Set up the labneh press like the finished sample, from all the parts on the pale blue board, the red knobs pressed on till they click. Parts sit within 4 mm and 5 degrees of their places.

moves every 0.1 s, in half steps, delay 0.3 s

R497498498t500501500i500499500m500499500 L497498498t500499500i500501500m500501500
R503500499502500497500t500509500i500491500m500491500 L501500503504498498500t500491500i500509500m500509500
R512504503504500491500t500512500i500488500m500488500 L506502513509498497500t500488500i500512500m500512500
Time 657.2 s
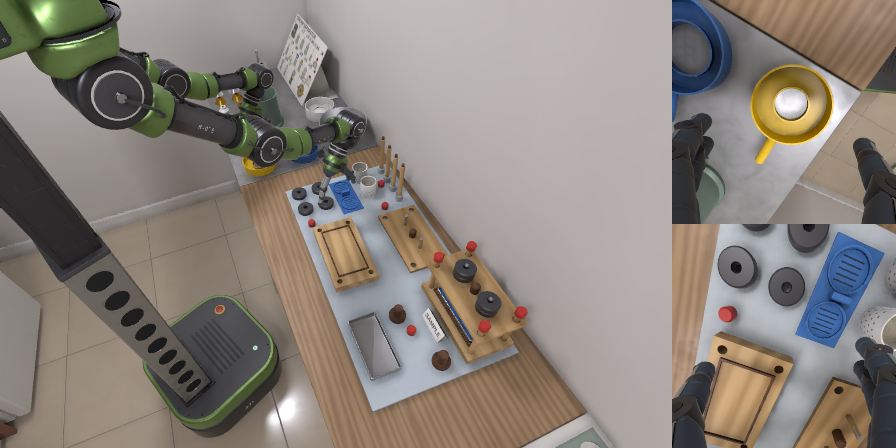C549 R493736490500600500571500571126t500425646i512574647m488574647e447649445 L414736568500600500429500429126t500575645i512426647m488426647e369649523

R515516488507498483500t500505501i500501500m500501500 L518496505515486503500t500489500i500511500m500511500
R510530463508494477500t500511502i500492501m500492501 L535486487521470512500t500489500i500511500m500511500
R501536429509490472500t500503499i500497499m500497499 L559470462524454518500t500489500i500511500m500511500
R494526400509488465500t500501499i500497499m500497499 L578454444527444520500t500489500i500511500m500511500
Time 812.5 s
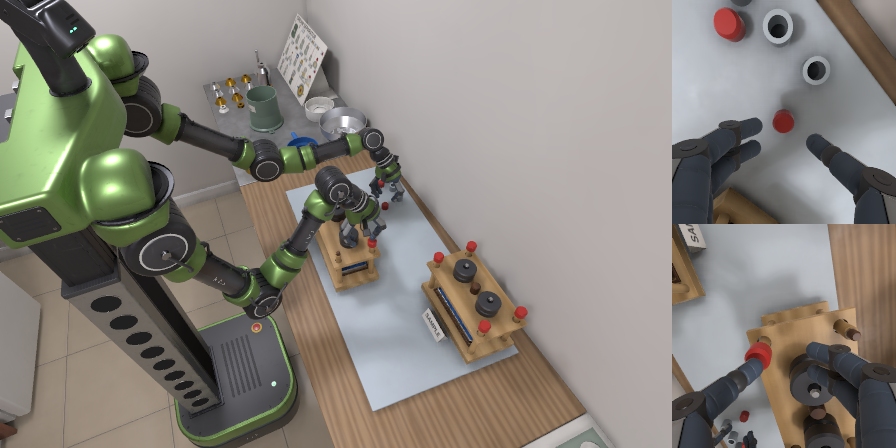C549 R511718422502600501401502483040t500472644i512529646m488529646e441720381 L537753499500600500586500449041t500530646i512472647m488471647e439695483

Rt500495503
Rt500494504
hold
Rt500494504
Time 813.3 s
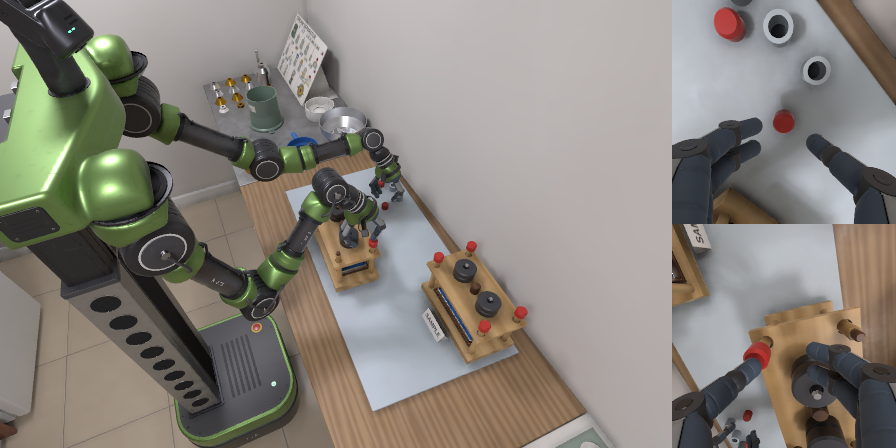C549 R511718422505600501402505483042t500470645i512529646m488529646e439721380 L537753499500600500586500449041t500530646i512472647m488471647e439695483

R498514496t500499502 L501484498
R498496496 L501470496
R498476492498506511500t500501501 L509468487
R495460485498512506500t500501501 L514476476
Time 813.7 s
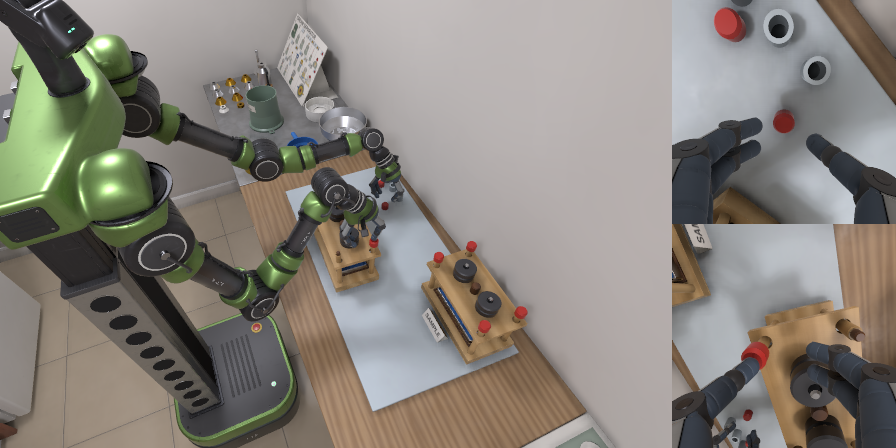C549 R511718422506600502402506483044t500468646i512529646m488529646e439721380 L537753499500600500586500449041t500530646i512472647m488471647e439695483

R489448452500528500500t500502499 L510502481
R478448414501542496500t500502498 L499530494
R472464383501552496500 L490546508
R470482368501556496500 L486546515
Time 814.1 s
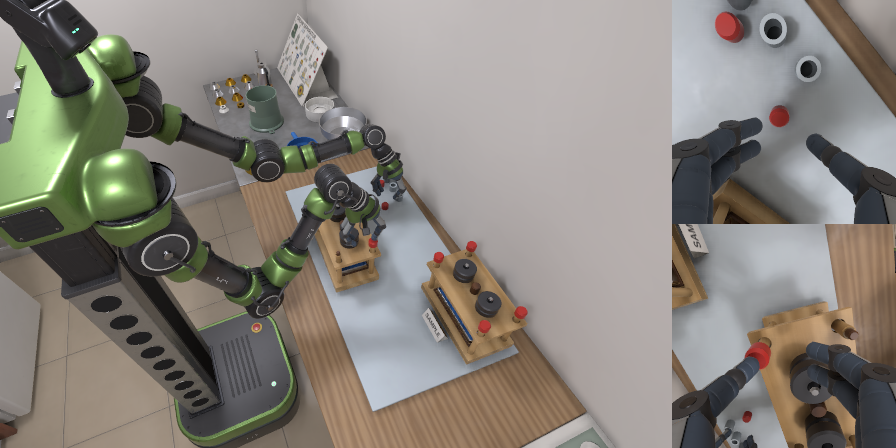C549 R511715421502600500401502486044t500468648i512529646m488529646e442720382 L538749497500600500586500449041t500530646i512472647m488471647e440695482

R470502360501558498500 L488532514
R469514358501558498500
R469526358502560501500
R470534360501562503500
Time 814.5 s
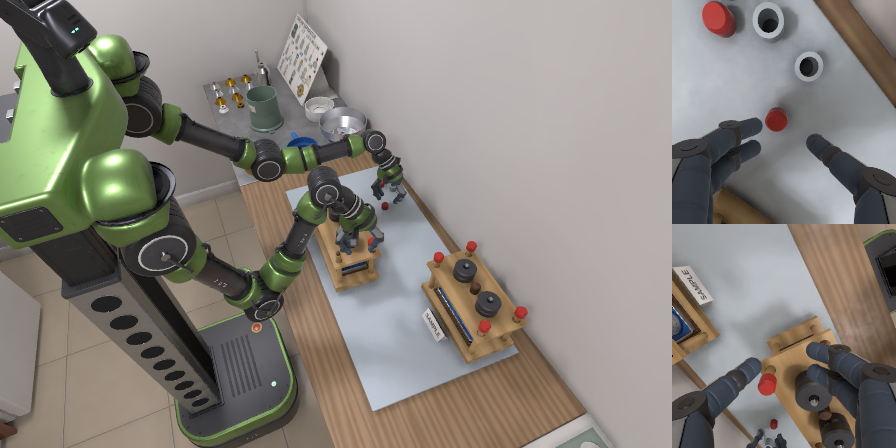C549 R508708404505600500401505513042t500470646i512529646m488529646e441720378 L538755497500600500586500449041t500530646i512472647m488471647e440695482

R471546366501564506500
R474556373500564507500
R479560400500554507500 L498500499
R485556432499542504500
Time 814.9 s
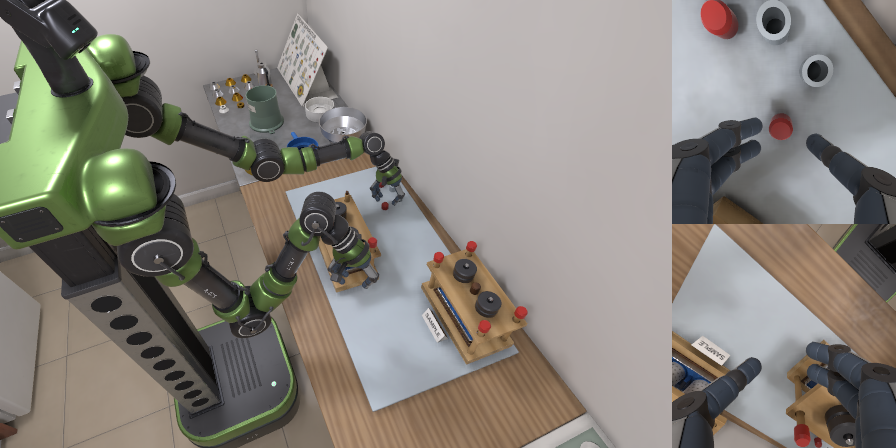C549 R503712381505600501411504546042t500470646i512529646m488529646e434724369 L537757498500600500586500449041t500530646i512472647m488471647e439695483

R491540466498524503500
R495520485499512502500
hold
R498502499
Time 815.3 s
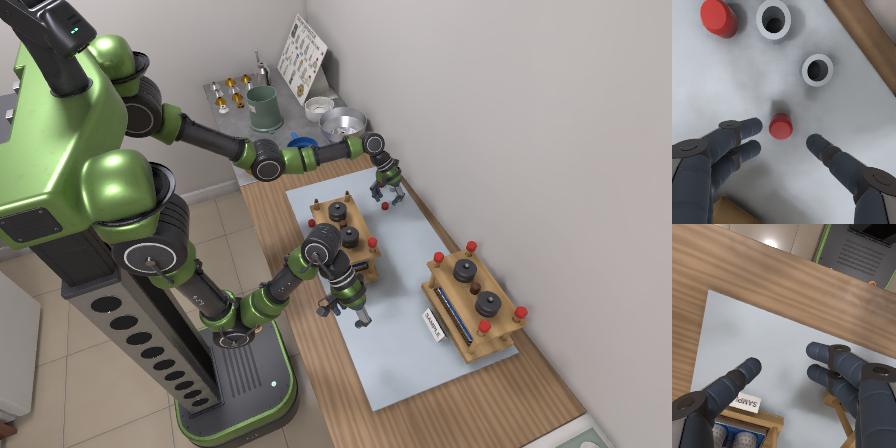C549 R500720364501600501429500570042t500470646i512529646m488529646e426725363 L537757498500600500586500449041t500530646i512472647m488471647e439695483

hold
hold
hold
L496518502t500496500i500504500m500503500
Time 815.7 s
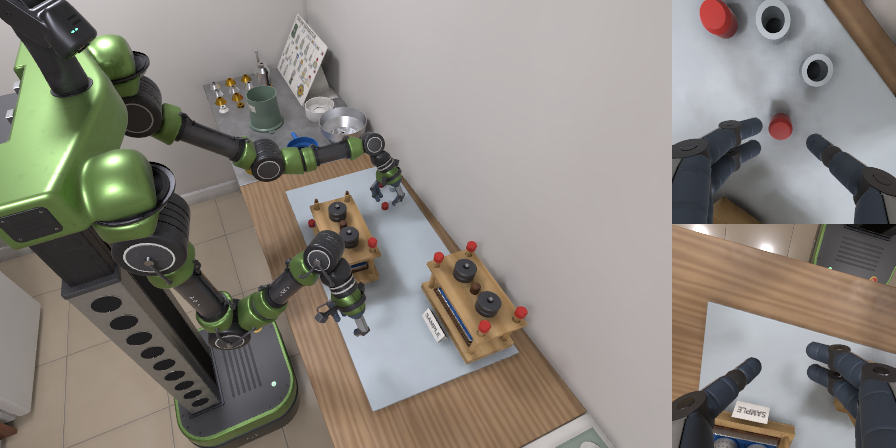C549 R499724361500600501435500576042t500470646i512529646m488529646e424726363 L537758498500600500586500449041t500530646i512472647m488471647e439695483

L494538501t500495500i500506500m500505500
L494542501t500495500m500505500
L497534501t500495500i500506500m500505500
L497518501t500495500i500506500m500505500
Lt500495500i500506500m500505500
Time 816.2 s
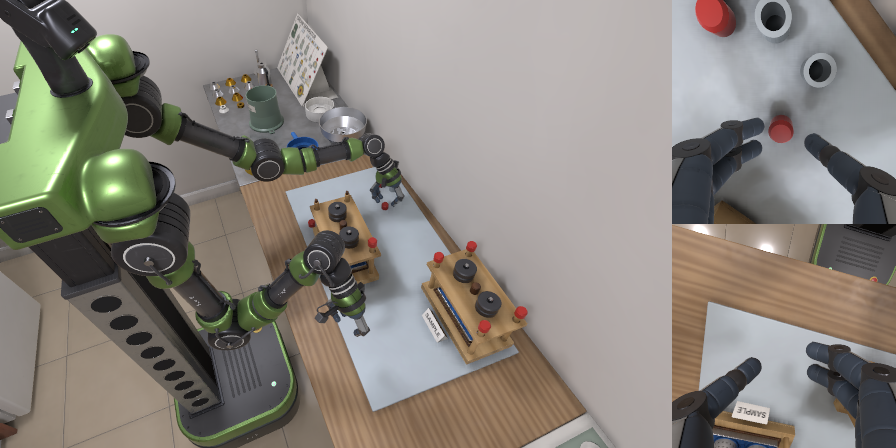C549 R499724361500600500434500576042t500470646i512529646m488529646e424726363 L537760498500600500586500449036t500527646i512474647m488473647e439695483

Lt500495500i500506500m500505500
Lt500495500i500506500m500505500
Lt500499500i500501500m500505500
L497496501t500497499i500503499m500502500
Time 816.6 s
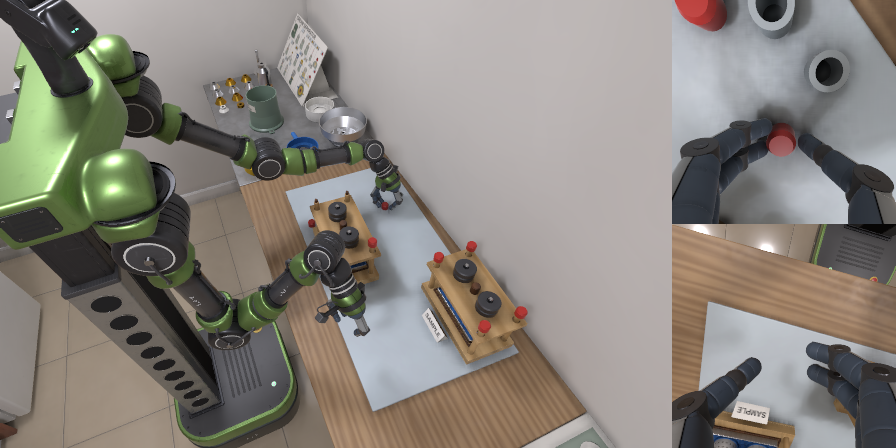C549 R499724361500600500434500576042t500470646i512529646m488529646e424726363 L537765498500600500586501449025t500522646i512480647m488478647e440694483

L496480499t500493497i500506497m500504498
L491460496t500490496i500508497m500505497
L477430487t500492497i500506498m500505498
L462406477t500493498
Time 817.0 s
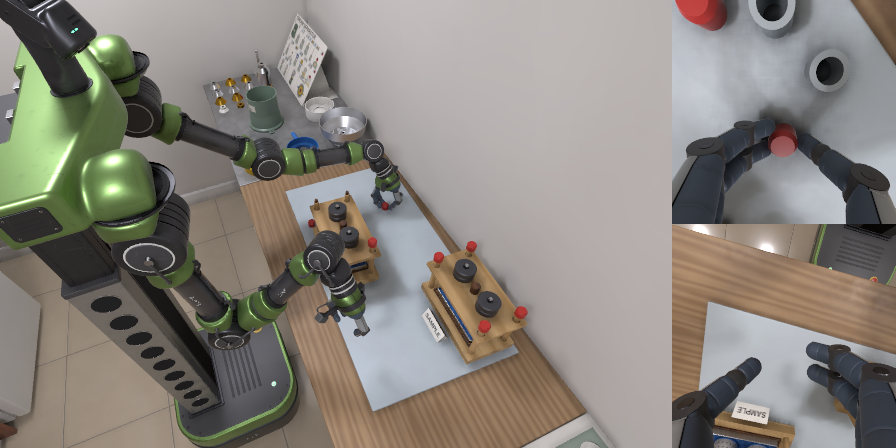C549 R499724361500600500434500576042t500470646i512529646m488529646e424726363 L537765498500600500586500449020t500520646i512483647m488482647e440694483

L448392470
L442386469502498501500t500492497i500507497m500506498
L438386467t500491497i500508497m500507498
L438386464501500503500
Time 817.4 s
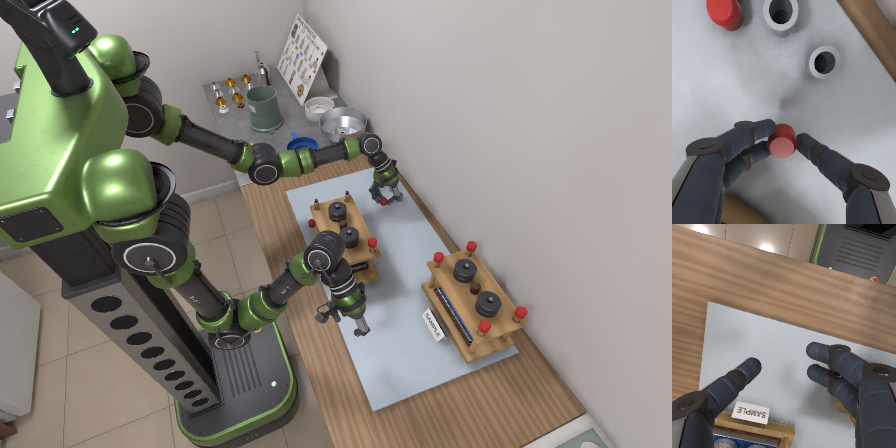C549 R500724361500600500434500576042t500470646i512529646m488529646e424726363 L534755497500600500586500449018t500518645i512484647m488482646e436699482

L437388461
L434390459499500504500
L428398453
L423410447502500504500
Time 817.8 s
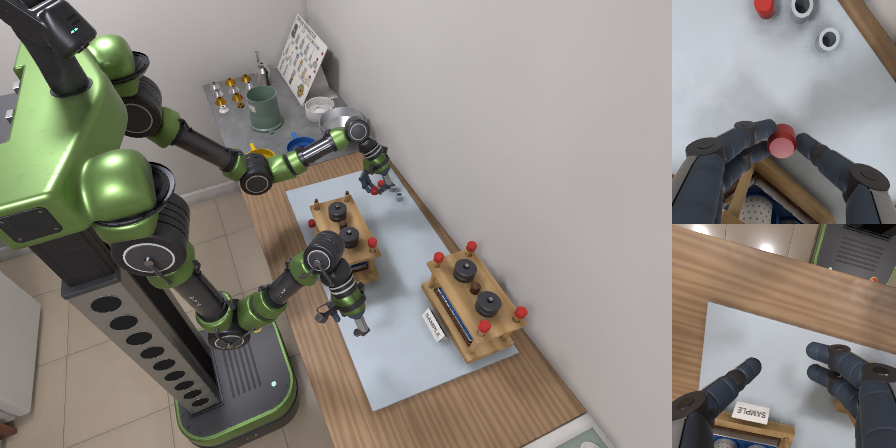C549 R499724361500600500434500576042t500470646i512529646m488529646e424726363 L525736491500600501586500450018t500518645i512484646m488482646e429705478

L420440443
L423470442
L443500455
L464514471
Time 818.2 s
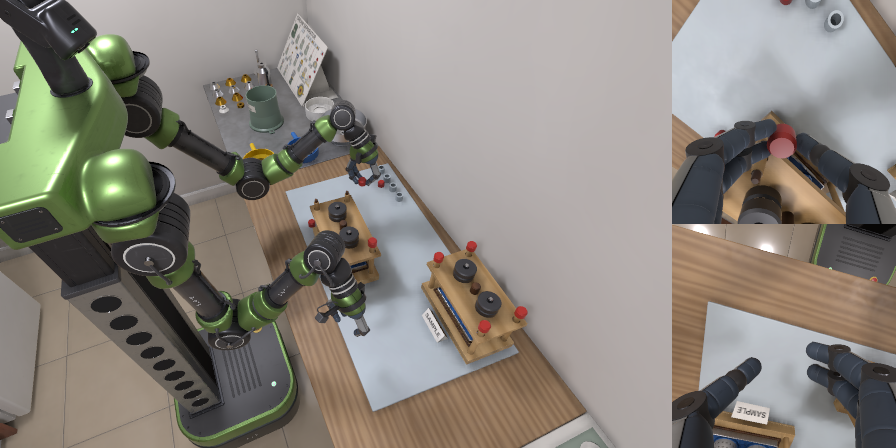C549 R499724361500600500434500576042t500470646i512529646m488529646e424726363 L513719484499600502586501450018t500518645i512484646m488482646e427708475

L483516486
L493508496499500502500
hold
L497500501499500502500
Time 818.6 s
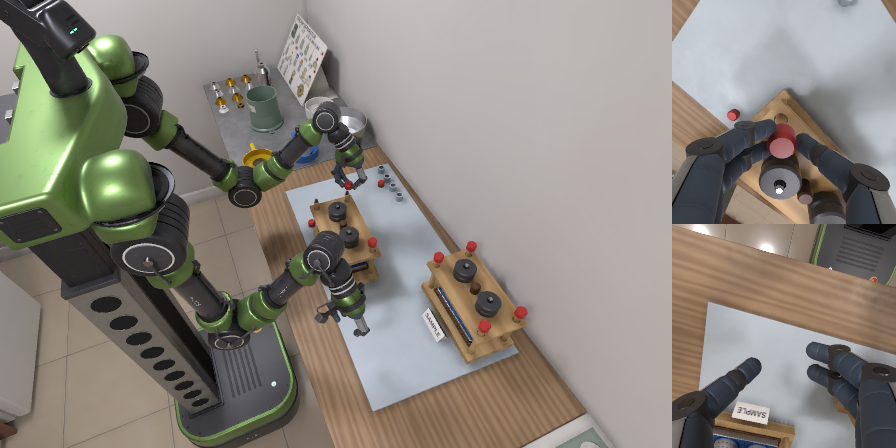C549 R499724361500600500434500576042t500470646i512529646m488529646e424726363 L503716476498600502586503450018t500518645i512484646m488482646e421712472

hold
hold
L496502502494500498500
L497508505489500498500
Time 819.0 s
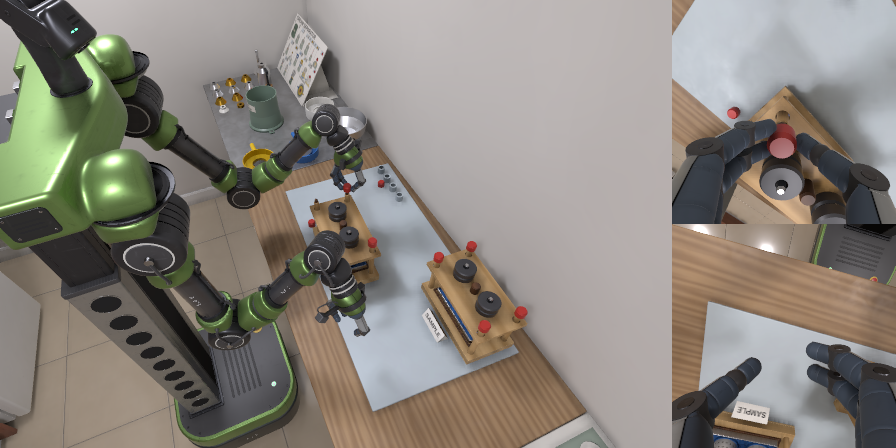C549 R500724361500600500434500576042t500470646i512529646m488529646e424726363 L502717475498600502586503450018t500518645i512484646m488482646e420713471

L497514505489500498500
L498520503
L496522502
L497520501
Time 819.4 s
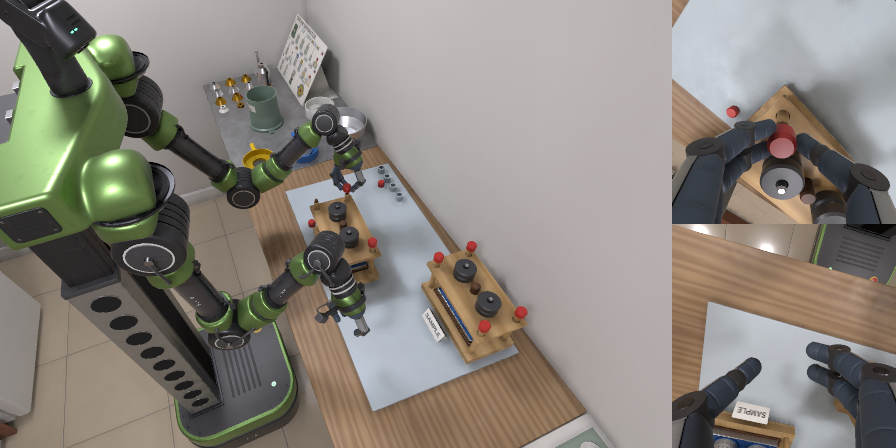C549 R499724361500600500434500576042t500470646i512529646m488529646e424726363 L502718475498600499586501449018t500518645i512484646m488482646e420713472

L498512499
L498506499
hold
hold
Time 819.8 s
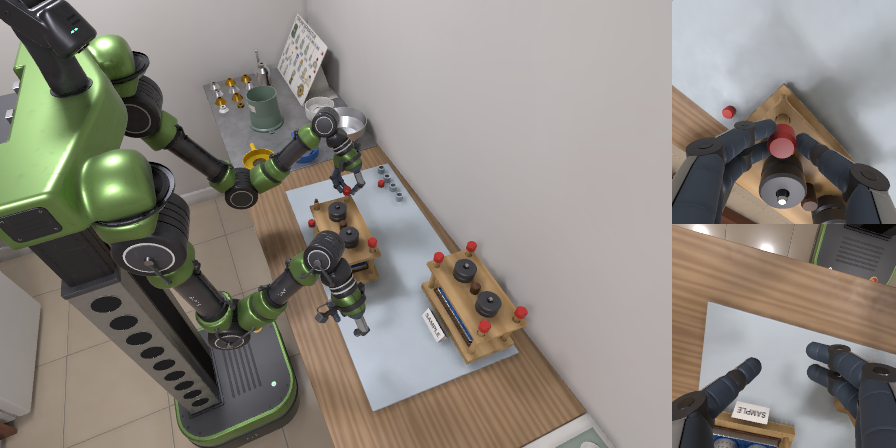C549 R499724361500600500434500576042t500470646i512529646m488529646e424726363 L502722476498600496586500449018t500518645i512484646m488482646e417714472

L497500501t500495499i500503499m500504499
L497498501t500501500i500500501m500500501
Lt500502500i500498500m500498500
L497496501t500503500i500497500m500497500
L496482499t500503500i500496500m500496500
L493468500503500499500t500507500i500490500m500492500
L483460508504500498500t500508500i500490500m500492500
L472464513507500497500
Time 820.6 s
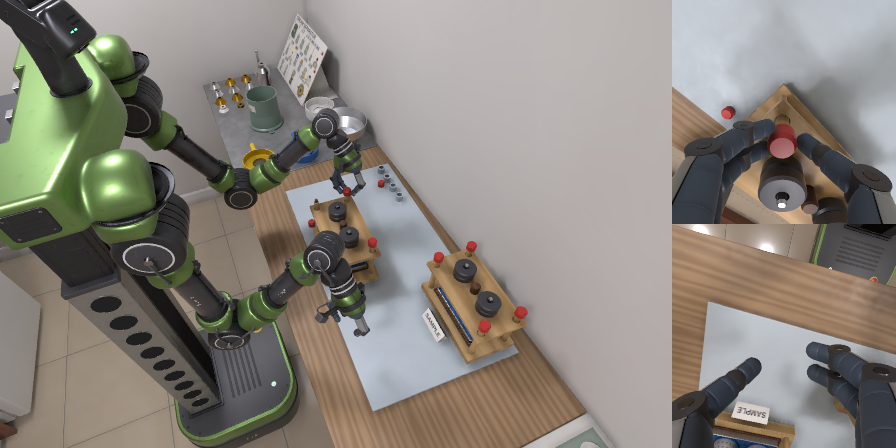C549 R499724361500600500434500576042t500470646i512529646m488529646e424726363 L502722476498600496586500449022t500521645i512483647m488480647e417714472

L463478519
L463490519
L473498516503500499500
hold
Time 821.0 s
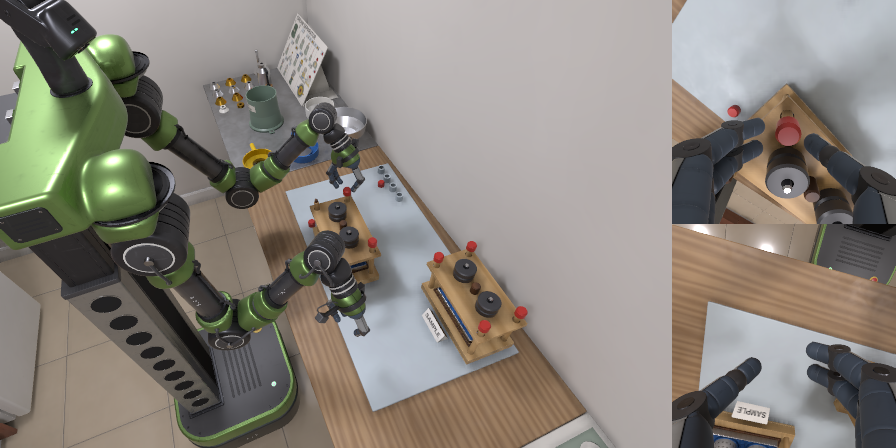C549 R499724361500600500434500576042t500470646i512529646m488529646e424726363 L500717477499600498586500449038t500528645i512473647m488472647e418714473

hold
hold
hold
L497508501
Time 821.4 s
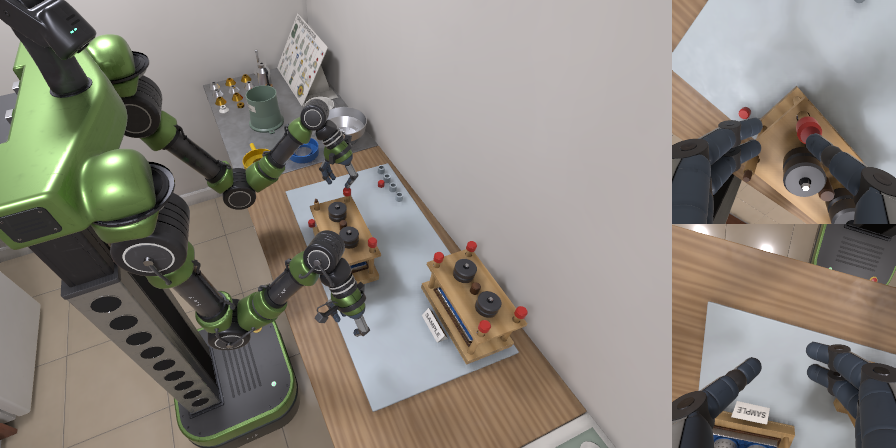C549 R499724361500600500434500576042t500470646i512529646m488529646e424726363 L495716479500600500586500449041t500529645i512472647m488471647e416715473

L494518501
L494524501
L496524502
L496528502
L496534502t500503501
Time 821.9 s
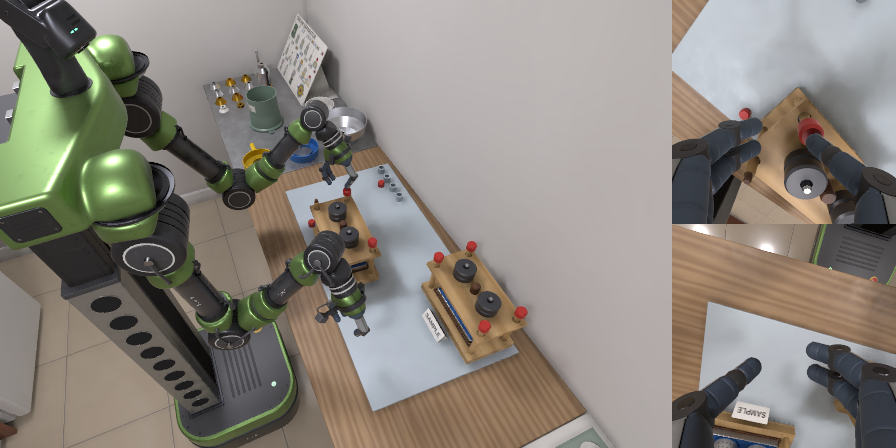C549 R499724361500600500434500576042t500470646i512529646m488529646e424726363 L495716479500600500586500449041t500529645i512472647m488471647e415715473

L496534502t500504502
hold
Lt500505503
Lt500506504
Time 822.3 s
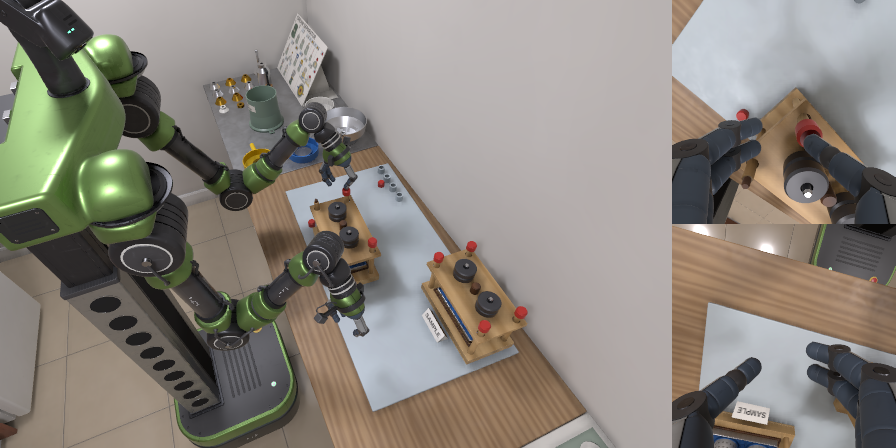C549 R499724361500600501434500576042t500470646i512529646m488529646e424726363 L495718479502600500586498449039t500527644i512472647m488471647e413716473

hold
L494530501t500506504
hold
hold
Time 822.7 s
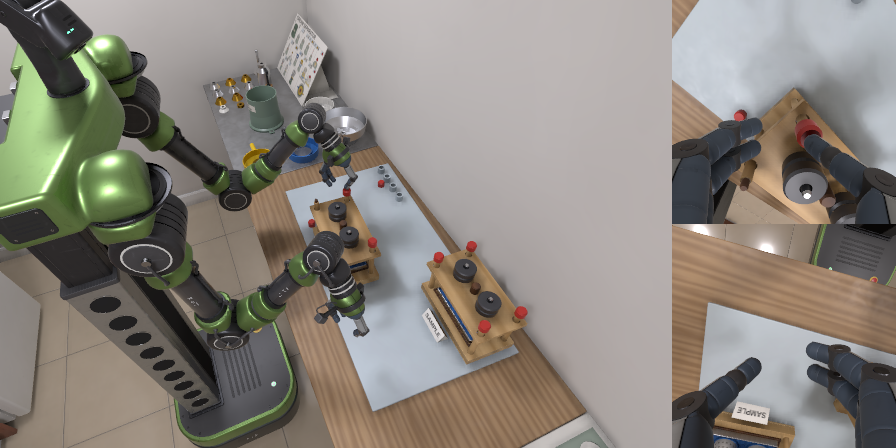C549 R499724361500600501434500576042t500470646i512529646m488529646e424726363 L496718479504600499586496449039t500528644i512472647m488471647e413716473

hold
hold
L496512502
L496494502t500502503
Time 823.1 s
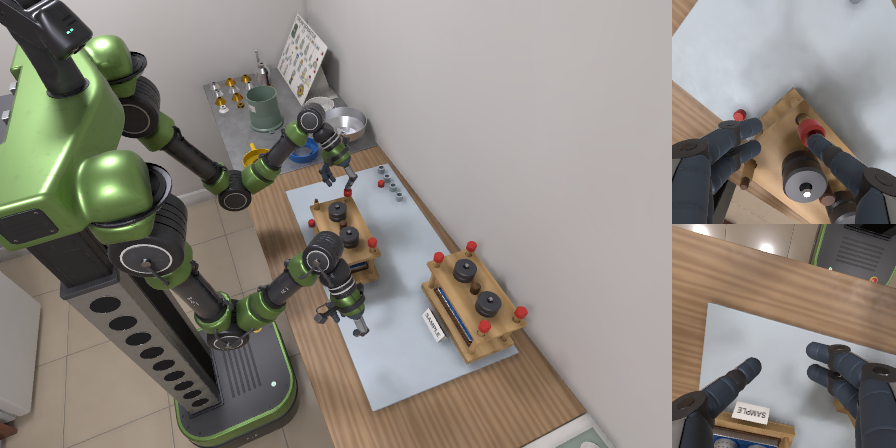C549 R499724361500600501434500576042t500470646i512529646m488529646e424726363 L495718479505600499586496449042t500531645i512472647m488471647e412717473

L501478503503498509500
L507466507503494507500t500500501
L526462529502484504500t500499499
L546472554502476501500t500497498
L563500575502472501500
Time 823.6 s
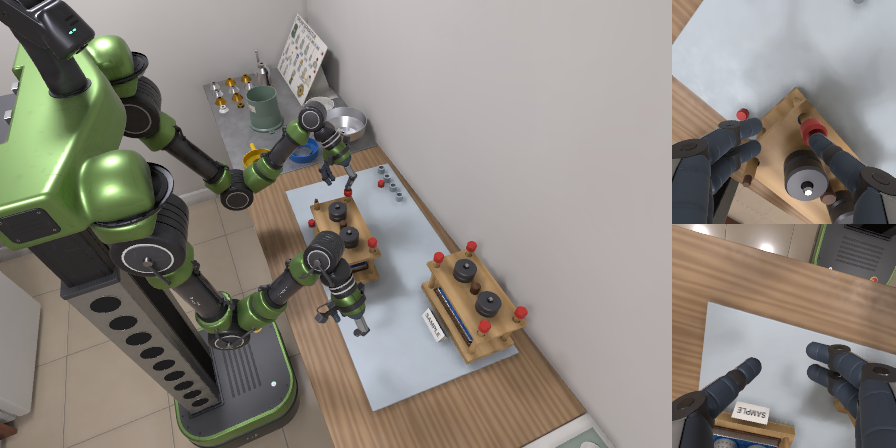C549 R500724361500600500434500575042t500470646i512529646m488529646e425726363 L495717480501600499586498450044t500533648i512472647m488471647e414716473

L571530585500472500500
L573554589500472500500t500499499
L570568587501474498500t500500499
L566576585501476498500
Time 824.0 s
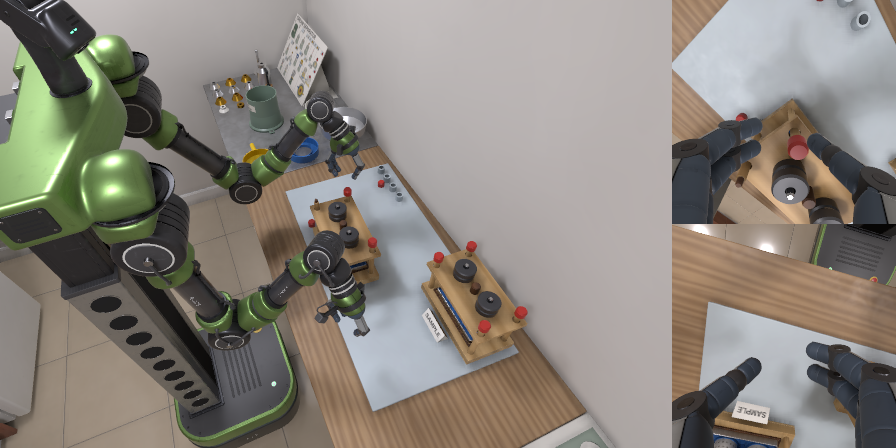C549 R499724361500600500434500576042t500470646i512529646m488529646e424726363 L502712487500600500592500460042t500530646i512472647m488471647e422711477

L564580581501478498500
L563584580501478498500
L561586578501480498500
L560588580502480497500
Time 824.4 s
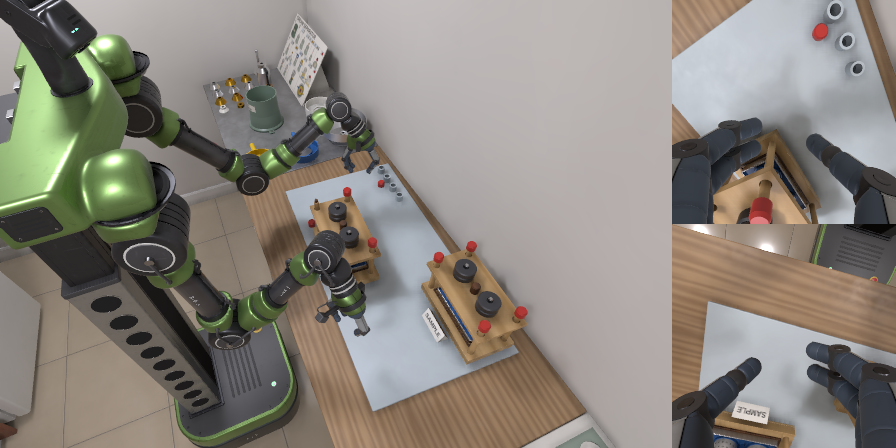C549 R500724361500600500434500576042t500470646i512529646m488529646e424726363 L515723502499600500597501474041t500530645i512472647m488471647e426707482

L559588577502480497500
L556590575502482497500
L550590566501482498500
L535580549501486498500
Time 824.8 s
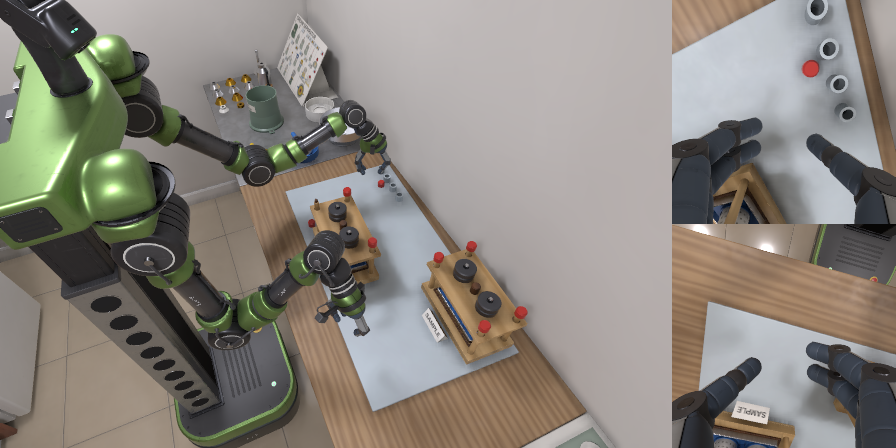C549 R499724361500600500434500576042t500470646i512529646m488529646e424726363 L526737515499600499599501486041t500530645i512472647m488471647e431702487

L521564530501490498500
L507540514
hold
hold
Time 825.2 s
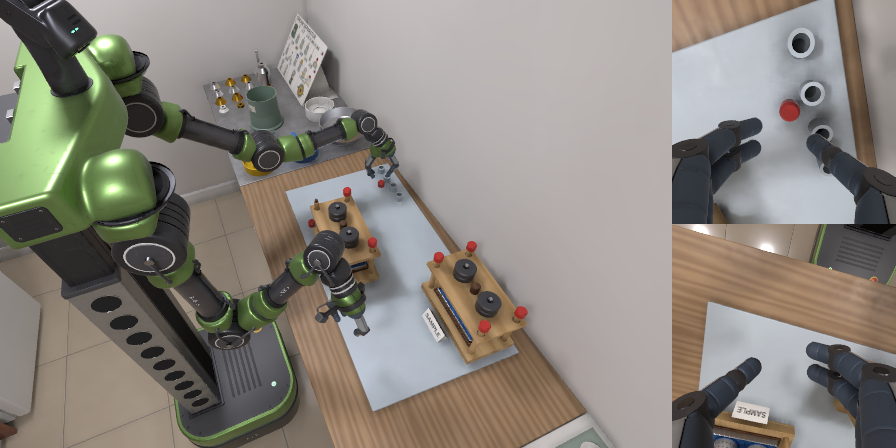C549 R499724361500600500434500576042t500470646i512529646m488529646e424726363 L534751526499600499600501496041t500530645i512472647m488471647e438692493

hold
hold
L498520499501500498500t500496500i500505500m500504500
L498538499t500495500m500505500
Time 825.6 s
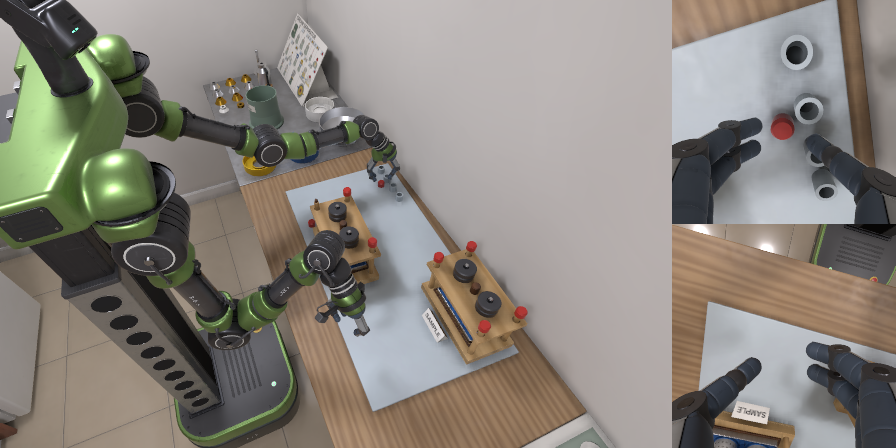C549 R499724361500600500434500576042t500470646i512529646m488529646e424726363 L536757529499600500600501499041t500530645i512472647m488471647e440690494

L498544499i500505500m500505500
L498534499t500495500i500505500m500505500
Lt500495500i500505500m500505500
Lt500495500i500505500m500505500
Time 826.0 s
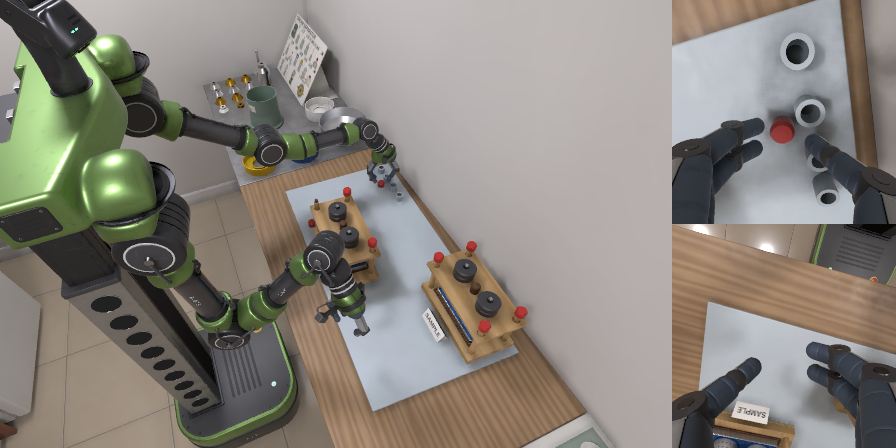C549 R499724361500600500434500576042t500470646i512529646m488529646e424726363 L536759529500600500600500499038t500528645i512474647m488473647e440689494

L497500498t500495500i500505500m500505500
Lt500495500i500505500m500505500
Lt500498500i500505500m500505500
Lt500499500i500501500m500501500
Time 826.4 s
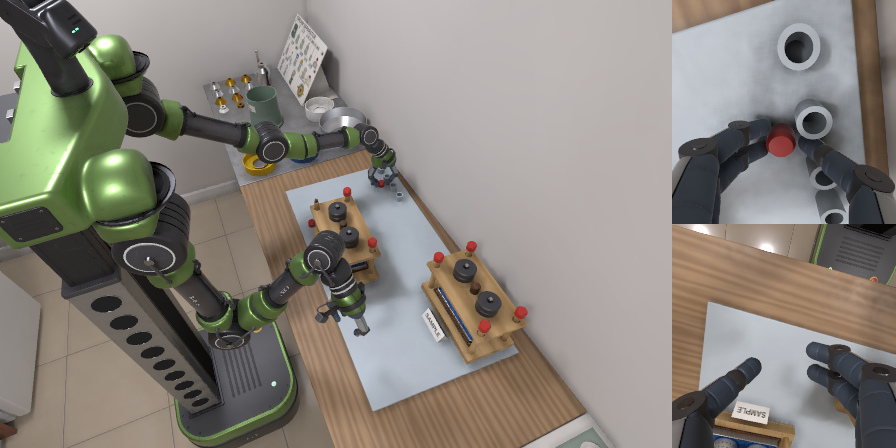C549 R499724361500600500434500576042t500470646i512529646m488529646e424726363 L536765529500600500600500499024t500521645i512480647m488480647e442687494

Lt500495498i500503498m500504498
L496496499t500491497i500505498m500506498
L492478494t500489496i500507497m500508497
L484458485500504500500
L467434466500508500500i500508498
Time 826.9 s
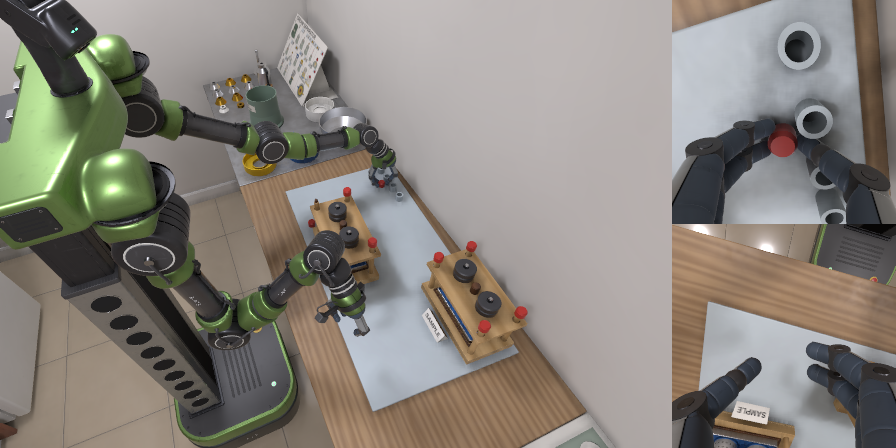C549 R499724361500600500434500576042t500470646i512529646m488529646e424726363 L536765529500600500600500499020t500520646i512483647m488482647e442687494

L449420447500510500500t500491497m500509497
L433412434500510500500i500507498
L422408425502510501500
L419408420501512503500
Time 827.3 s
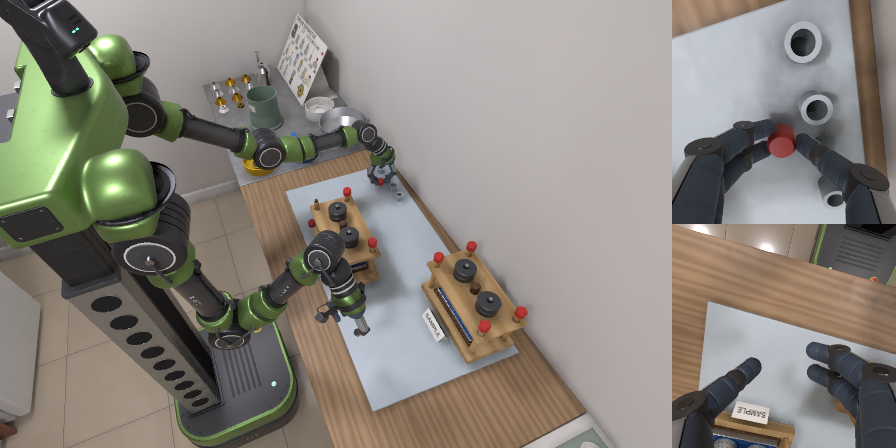C549 R499724361500600500434500576042t500470646i512529646m488529646e424726363 L534760526500600500600500497018t500518645i512484646m488482647e437693492

L418410417501512503500
L416414416498512503500
L415416415498512503500
L413418414498514503500
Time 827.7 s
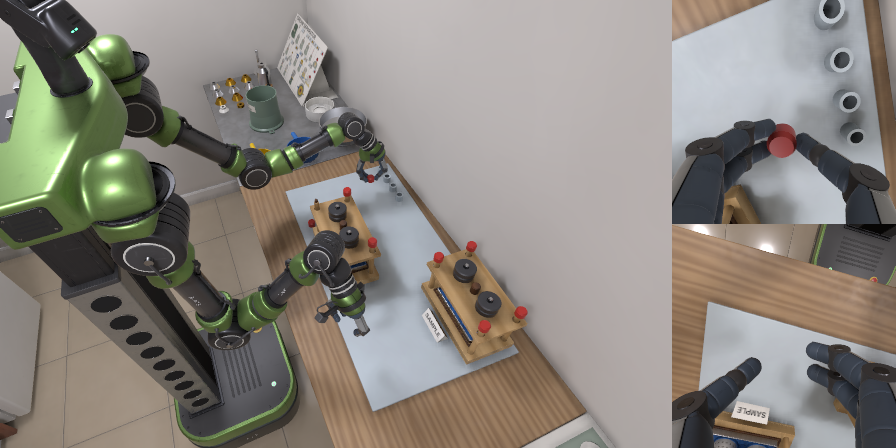C549 R499724361500600500434500576042t500470646i512529646m488529646e424726363 L523744514501600501600500491018t500518645i512484647m488482647e426706484

L414420412501514503500
L412424411501514503500
L412430408501514503500
L407438405498514503500
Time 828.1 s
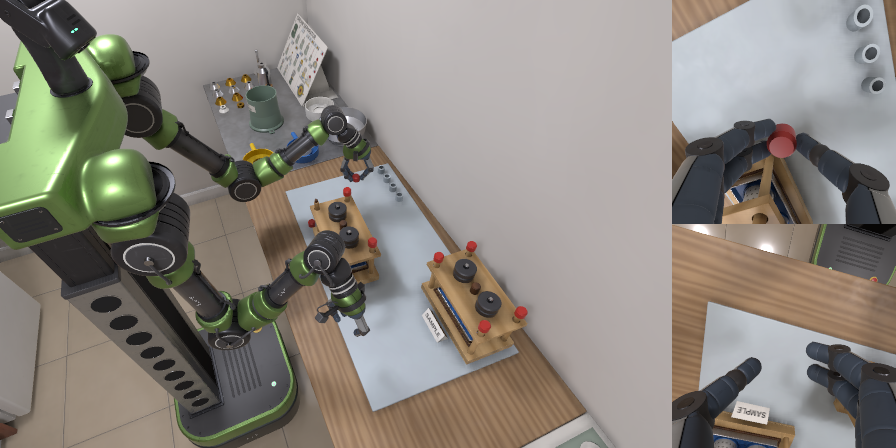C549 R499724361500600500434500576042t500470646i512529646m488529646e424726363 L509730500500600501599500484018t500518645i512484647m488482647e418713478

L406448402498516503500
L407466405499516504500
L415488411499516504500
L434510433499512504500
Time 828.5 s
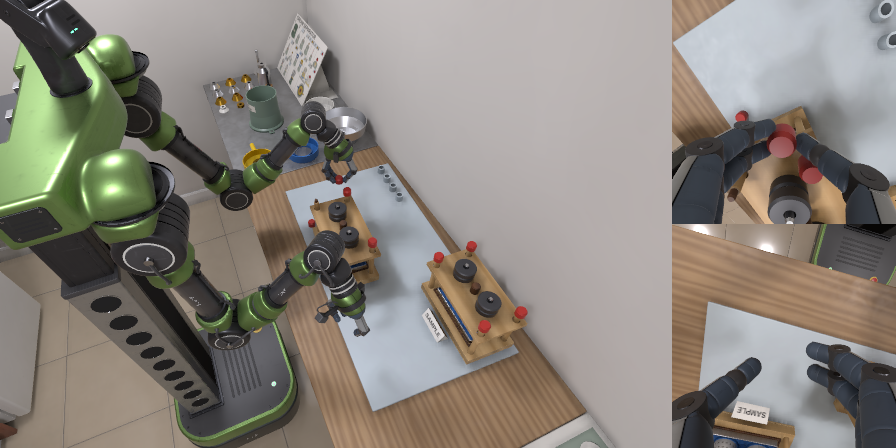C549 R499724361500600500434500576042t500470646i512529646m488529646e424726363 L494718485499600502597501476018t500518645i512484647m488482647e412717473

L459524456499510502500
L480522480
hold
L497506498499500502500
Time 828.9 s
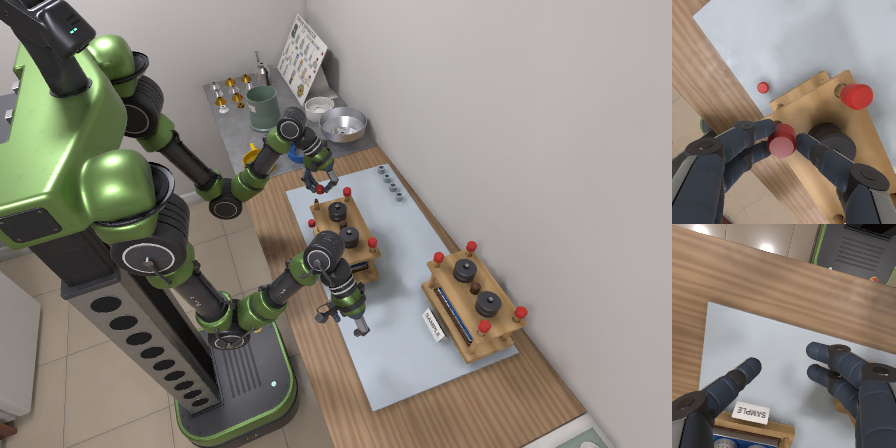C549 R499724361500600500434500576042t500470646i512529646m488529646e424726363 L481714471498600502595502468018t500518645i512484647m488482647e404720467

hold
hold
hold
L496504502
